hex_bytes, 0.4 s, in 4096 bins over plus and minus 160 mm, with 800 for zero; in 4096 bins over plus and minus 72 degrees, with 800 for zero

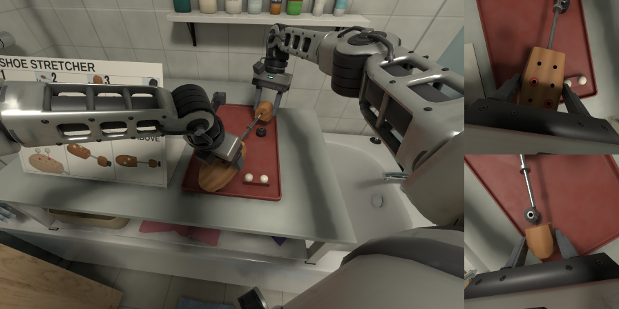R 111 357 553, -13 97 -22, -86 0 50, 54. L -20 355 326, 20 91 36, 86 1 -51, 81. Base. Head -26 46. Camera 427, 0 72 69, 100 0 0

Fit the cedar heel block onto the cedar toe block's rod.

8A480782C7EC7F77F69948008008008008008005A2800800800800800
